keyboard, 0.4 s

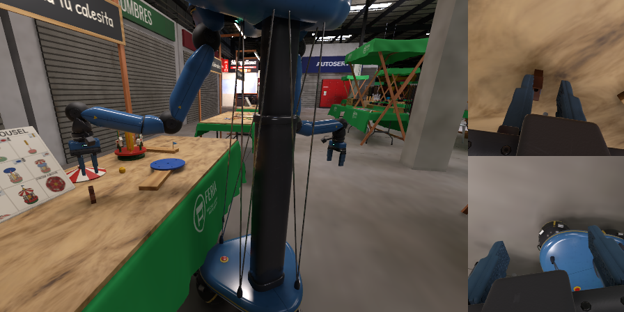R 615 397 1240, 0 100 0, 24 0 -97, 94. L -558 297 785, 0 100 0, 80 0 59, 30. Base. Camera 1168, 0 28 96, 100 -1 0

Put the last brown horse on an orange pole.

L> d9 f24 s24
